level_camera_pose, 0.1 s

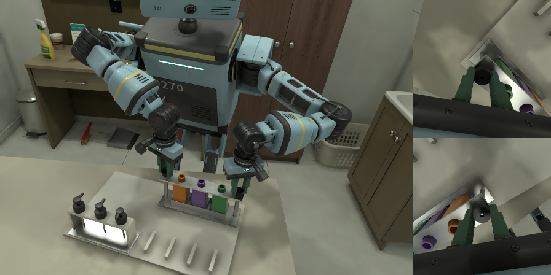R -96 662 723, 0 100 0, -79 0 61, 26. L 144 663 652, 0 100 0, -97 0 -24, 25. Base. Camera 807, 4 58 81, 100 -6 0
R476666431500600500421500561026 L536666413500600500403500476025 B500500500

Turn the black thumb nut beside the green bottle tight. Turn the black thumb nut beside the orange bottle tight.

R476666431500600500459500591000 L536666413500600500403500525000
